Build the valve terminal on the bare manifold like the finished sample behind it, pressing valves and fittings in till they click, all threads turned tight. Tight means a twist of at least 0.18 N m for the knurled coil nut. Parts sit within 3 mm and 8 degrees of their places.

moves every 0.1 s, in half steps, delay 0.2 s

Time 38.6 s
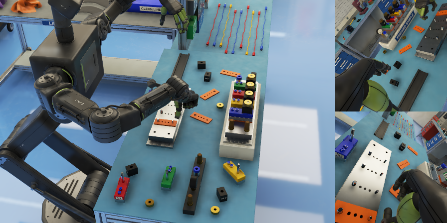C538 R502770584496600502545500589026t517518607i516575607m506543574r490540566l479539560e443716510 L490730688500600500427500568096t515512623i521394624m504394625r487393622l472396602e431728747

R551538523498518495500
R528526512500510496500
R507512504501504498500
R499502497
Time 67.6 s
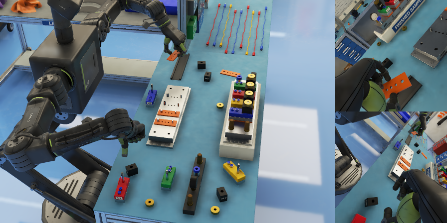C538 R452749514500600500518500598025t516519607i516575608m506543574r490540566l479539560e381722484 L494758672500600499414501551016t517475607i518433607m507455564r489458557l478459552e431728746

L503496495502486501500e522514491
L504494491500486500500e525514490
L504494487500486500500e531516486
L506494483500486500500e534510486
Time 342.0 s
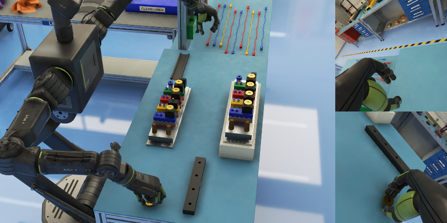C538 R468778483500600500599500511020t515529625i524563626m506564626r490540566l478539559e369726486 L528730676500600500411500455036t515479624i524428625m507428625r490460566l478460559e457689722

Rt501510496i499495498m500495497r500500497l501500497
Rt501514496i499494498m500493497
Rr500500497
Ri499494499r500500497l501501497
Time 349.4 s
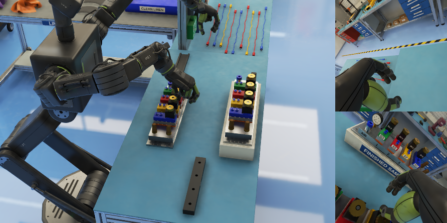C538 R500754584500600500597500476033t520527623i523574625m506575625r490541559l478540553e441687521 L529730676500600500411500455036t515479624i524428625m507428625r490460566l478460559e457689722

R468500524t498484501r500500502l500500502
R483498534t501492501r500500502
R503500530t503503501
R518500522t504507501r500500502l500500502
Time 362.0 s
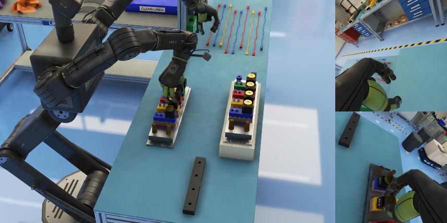C538 R491754587500600500439500421014t514532623i524556624m506565626r490543556l478542551e451681564 L529730676500600500411500455036t515479624i524428625m507428625r490460566l478460559e457689723

R492500503502510501500e497496514
R493500501502518501500e495492524
R493500501500514500500
hold
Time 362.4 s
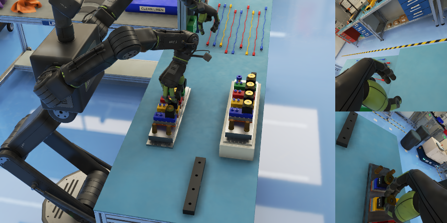C538 R491754587500600501434501424014t513532623i524556624m506565626r490543556l478542551e451679566 L528730676500600500411500455036t515479624i524428625m507428625r490460566l478460559e457689723

hold
R496498498500500500500t507525490i499498499m499479490
hold
hold
hold
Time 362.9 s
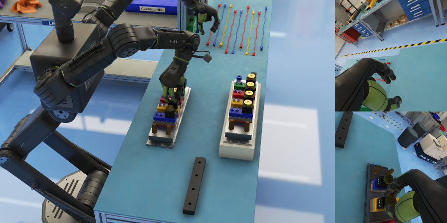C538 R491754587500600500434500425013t513532623i524556623m505565626r490543556l478542551e451679567 L528730676500600500411500455036t515479624i524428625m507428625r490460566l478460559e457689723

R496498498500500500500
hold
hold
hold
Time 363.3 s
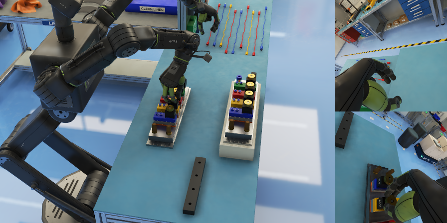C538 R491754587500600500434500425013t514532623i524556623m504565626r490543556l478542551e451679567 L528730676500600500411500455036t515479624i524428625m507428625r490460566l478460559e457689723

R496498498500500500500
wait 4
Rt503514495i499499500m501488495
Rt500501500i499500500m500499500
Rt500498500i500502500m500502500
Rt500496500i501504500m499504500
Rt501492500i501512501m500509500r500499502l500499501
Rt501489500i501516501m501509499r500498503
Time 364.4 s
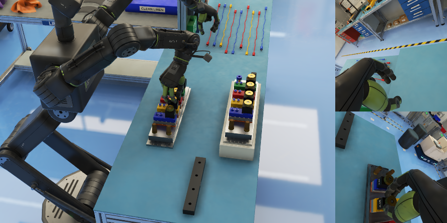C538 R491754587500600499434500425018t514529624i524558624m505567626r490543556l478542551e451679567 L528730676500600500411500455036t515479624i524428625m507428625r490460566l478460559e457689722

Rt501492500i500513501m501504499r500497505l501498505
Rt501497501m501500499r500499506l500499504
Rr500500504l500499503
Rm501499500r500500503l500500502
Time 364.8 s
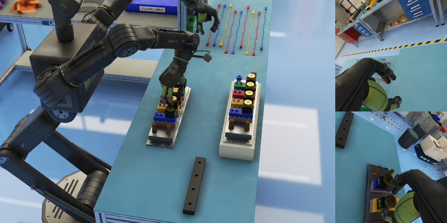C538 R491754587500600500434500425039t515520624i524573625m505574625r490540561l478540555e451680567 L528730676500600500411500455036t515479624i524428625m507428625r490460566l478460559e457689722

Rr500500502
R495500502503504499500r500500502l501500502
R494500504r500500502
R495498502502502501500l500500502
R496498500
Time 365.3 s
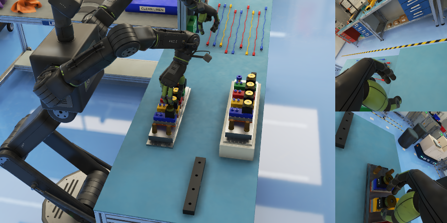C538 R491754587500600501433501426038t515521625i524573625m506573625r490541565l479540558e451680566 L528730676500600500411500455036t515479624i524428625m507428625r490460566l478460559e457689722

Rl500500501
R494498499
R488498501i500500501e494492508
R487498500500482500500e495492502
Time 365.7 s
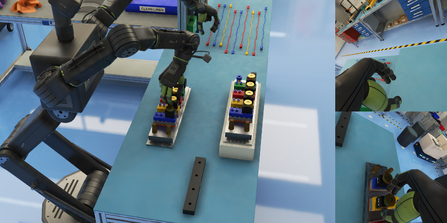C538 R491754587500600501433500426038t515521625i524573625m506573625r490541566l478539559e451679566 L528730676500600500411500455036t515479624i524428625m507428625r490460566l478460559e457689722

R489498499499444502500e503504470
R496498500500416500500e512520439
R501498498501406498500e510520436
R501498498501404498500
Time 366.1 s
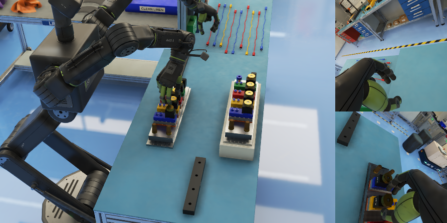C538 R489754588498600500455500410038t515521625i524573626m506573625r490541566l478539559e451680560 L528730676500600500411500455036t515479624i524428625m507428625r490460566l478460559e457689722

R497496501501404498500
R498498499501404498500e485494446
R498498499501404498500
R498498499501406498500
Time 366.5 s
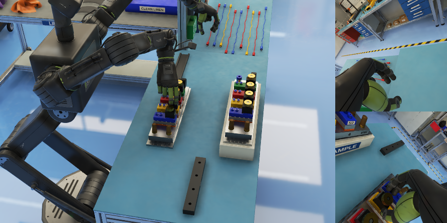C538 R489754588499600500526500404037t515521625i524573626m506573625r490541566l478539559e449679548 L528730676500600500411500455036t515479624i524428625m507428625r490460566l478460559e457689722

R498496499501406498500
R497496501500422500500e476504439
R496498500498460499500
R498498499
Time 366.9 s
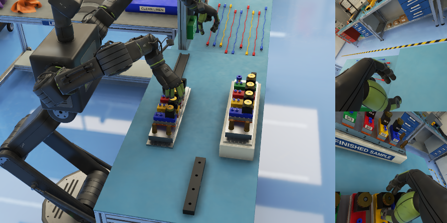C538 R489754588499600500583501444038t515521625i524573626m506573625r490541566l478539559e444680533 L528730676500600500411500455036t515479624i524428625m507428625r490460566l478460559e457689722

hold
hold
hold
hold
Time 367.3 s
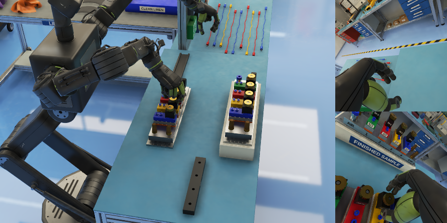C538 R489754589499600499588500453038t515521625i524573626m506573625r490541566l478539559e443680533 L528730676500600500411500455036t515479624i524428625m507428625r490460566l478460559e457689723

R497498496
hold
hold
R500496496503500499500t500505500i500494500m500495500
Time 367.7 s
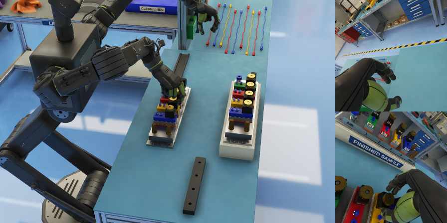C538 R489754588499600499588500452038t515521625i524573626m506573625r490541566l478539559e443680532 L528730676500600500411500455036t515479624i524428625m507428625r490460566l478460559e457689723

R502496496t500513500i500486500m500488500
R502496496503500499500i500486500m500488500
R499498497t500510500i499492500m500492500
Rt500505498i499496498m500498499
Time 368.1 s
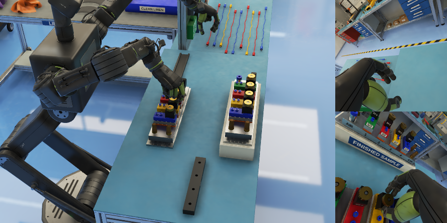C538 R490754588500600500588500452021t515528625i524563626m506564626r490541566l478539559e443680531 L528730676500600500411500455036t515479624i524428625m507428625r490460566l478460559e457689723

R496498498500502500500t501516495i498492497m500494497r500500498l501500499
R496498498500510500500t502526490i498486495m499489495r500500497l501500497
R498498499500520500500t503529489i497485495m499487494
R499498497500530500500t503529488i497484494m499486493r500500497
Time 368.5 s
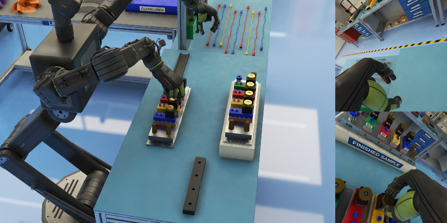C538 R490754588500600501586500449018t515530625i524562626m507564625r490541564l479539558e443680532 L528730676500600500411500455036t515479624i524428625m507428625r490460566l478460559e457689723

R497498496500538500500r500500497l500500498
R496498496500544500500l500500498
R496498496500542500500t505528489i498486495m499485494r500500497l500500498
R496498494499528502500t507528489m499484493l500501498
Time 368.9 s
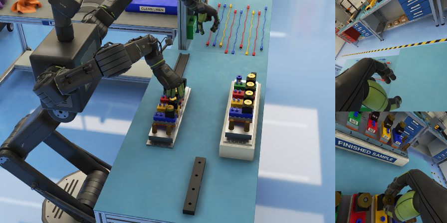C538 R490754588500600501570500429017t512531624i524560625m506565625r490540561l479540555e446680538 L529730677500600500411500454036t515479624i524428625m507428625r490460566l478460559e457689723

Rt509528489m499483493r500501497l500501498e500494513
hold
Rt510528489i496489496r500501498l500501498
R496498496
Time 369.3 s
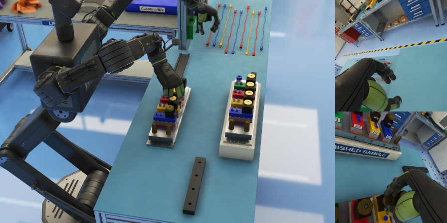C538 R490754588500600501561501421016t511531624i525559625m507565625r490541558l479541553e446679542 L528730676500600500411500455036t515479624i524428625m507428625r490460566l478460559e457689722

hold
R494498495500502500500t511528489i497487496r499501499l500501499
R494498495500512500500
R496498496500522500500
R496498496499532502500
R494498495499536502500
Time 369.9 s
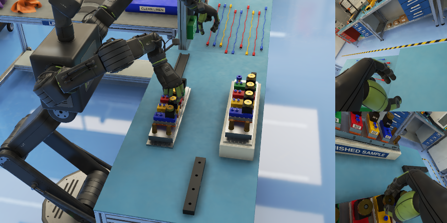C538 R490753588500600501557501418016t512531624i524559626m507565626r490542556l478542551e447679543 L528730676500600500411500455036t515479624i524428625m507428625r490460566l478460559e457689722

R494498495499526502500
Rt511529489i497488495m498482492r500501499
hold
R494498495500502500500t513529488
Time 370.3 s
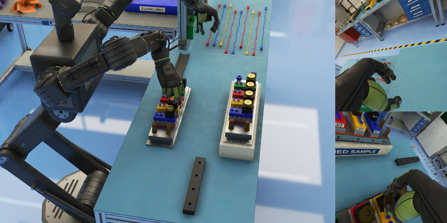C538 R490753588500600501540501408016t512531624i525559626m507565626r490542556l478542551e449680546 L529730676500600500411500455036t515479624i524428625m507428625r490460566l478460559e457689722

hold
hold
R496498498500500500500
Ri496487494m501485493
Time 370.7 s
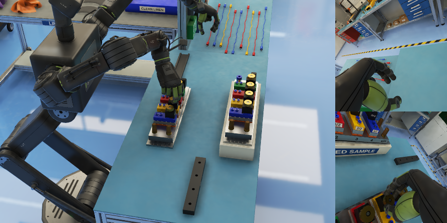C538 R490753588500600501540501408015t513531624i525559626m504564625r490543556l478542551e449680546 L528730676500600500411500455036t515479624i524428625m507428625r490460566l478460559e457689722

hold
hold
R498498499500500500500
hold
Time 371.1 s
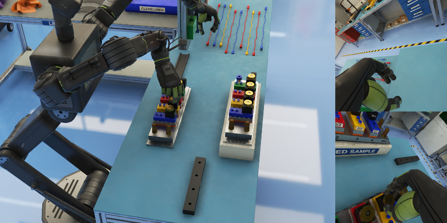C538 R490754588500600501541500409015t513531624i525559625m505564625r490543556l478542551e449680547 L528730676500600500411500455036t515479624i524428625m507428625r490460566l478460559e457689722

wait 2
Rt509520493i497490496m501488495
Rt503506499i499497499m500496499
Rt500499500i500501500m500501500
Rt500497500i500503500m499503500
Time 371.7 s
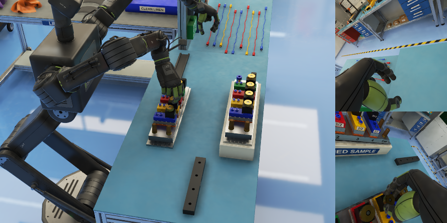C538 R490754588500600501541500409016t513531624i525560625m505565626r490543556l478542551e449680547 L528730676500600500411500455036t515479624i524428625m507428625r490460566l478460559e457689722

Rt501495500i500507500m500505500r500500501
Rt502491500i500512500m501510500r500499502l500499501
R496498498i499512500m501507500r500498506l500498503
Rt501496500i499506500m501502500r500499504l500498505
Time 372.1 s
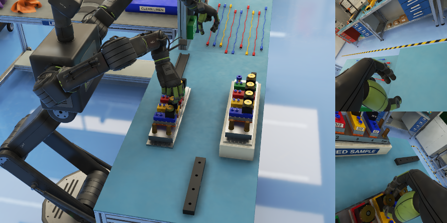C538 R490753588500600501541500409028t513525624i525567625m505570626r490543556l478542551e449680547 L528730676500600500411500455036t515479624i524428625m507428625r490460566l478460559e457689722

Ri499501500r500497505l501499503
Rt501501500i499498500r500498504l501498504
Rl501498503
R497498496500502500500r500500502
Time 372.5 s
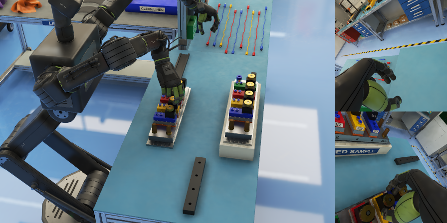C538 R490753588500600501541500409036t514521624i524573625m506573626r490539562l478540555e449680547 L528730676500600500411500455036t515479624i524428625m507428625r490460566l478460559e457689722

R496498494r500501501l501500502
R496498496500502500500r500501501
Rr500501501
R498498499r500501501l500501501
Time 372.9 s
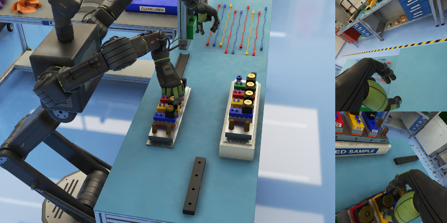C538 R490753588500600501539500408035t515522624i524572625m506572626r490540565l479538558e449680546 L528730676500600500411500455036t515479624i524428625m507428625r490460566l478460559e457689723

R498496499t500493500i500507500m501507499r500500501
R496486498t500487500i500513500m501512499
R496474494t500488500
R495472479m500506500
R494472459i500502500
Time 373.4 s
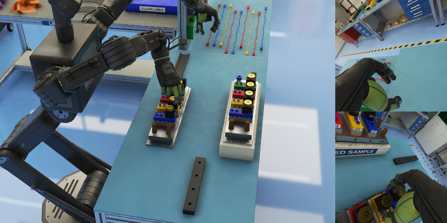C538 R490751588500600500539500408056t515512624i524582625m507582625r490540566l479539559e448679546 L528730676500600500411500455036t515479624i524428625m507428625r490460566l478460559e457689722

R488466425
R483460395
R480458383e437486411
R480460383497500501500e432492417
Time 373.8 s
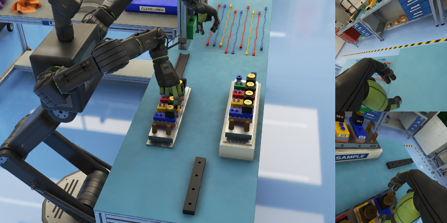C538 R488744573500600501539501408060t515509624i524584625m506584625r490540566l479539559e440676532 L528730676500600500411500455036t515479624i524428625m507428625r490460566l478460559e457689722

R481462386e431502419
R482464386e429512423
R483466391e430516430
R483470398e437518442
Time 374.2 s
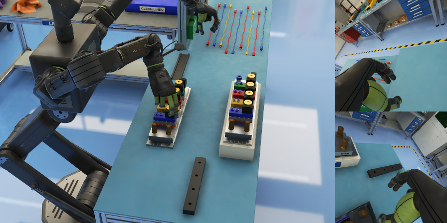C538 R484736547500600500539500408060t515509624i524584625m506584625r490540566l479539559e424676513 L528730676500600500411500455036t515479624i524428625m507428625r490460566l478460559e457689723

R487474418
R490482439498500499500
R494488471
R497494492
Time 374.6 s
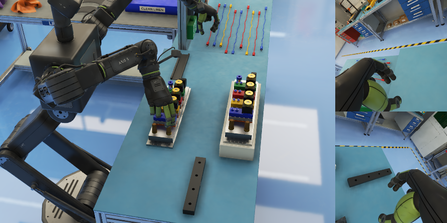C538 R481731529499600500540500408060t515509624i524584625m506584625r490540566l479539559e413680503 L528730676500600500411500455036t515479624i524428625m507428625r490460566l478460559e457689723

hold
hold
hold
hold
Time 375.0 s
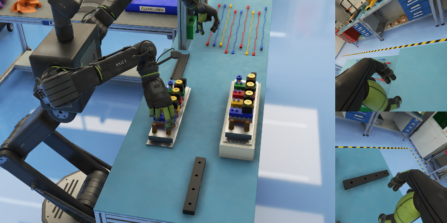C538 R481730528500600500539500408060t515509624i524584625m506584625r490540566l479539559e412680502 L528730676500600500411500455036t515479624i524428625m507428625r490460566l478460559e457689723

R496500503
R498498504
R499498502
hold
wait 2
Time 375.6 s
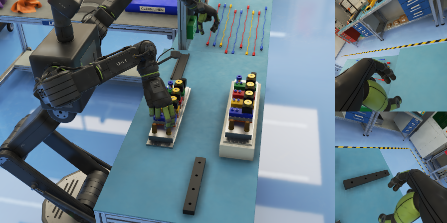C538 R481730528500600500539500408060t515509624i524584625m506584625r490540566l479539559e412680503 L528730676500600500411500455036t515479624i524428625m507428625r490460566l478460559e457689723

hold
hold
hold
hold
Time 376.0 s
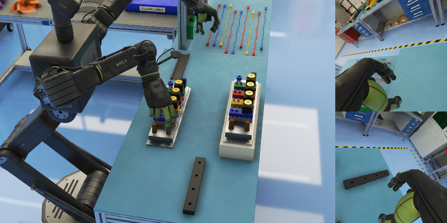C538 R481730528500600500539500408060t515509624i524584625m506584625r490540566l479539559e412680503 L528730676500600500411500455036t515479624i524428625m507428625r490460566l478460559e457689723

hold
hold
hold
hold
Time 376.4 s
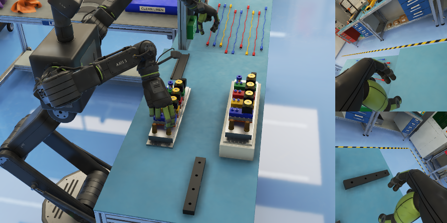C538 R481730528500600500539500408060t515509624i524584625m506584625r490540566l479539559e412680503 L528730676500600500411500455036t515479624i524428625m507428625r490460566l478460559e457689723

done
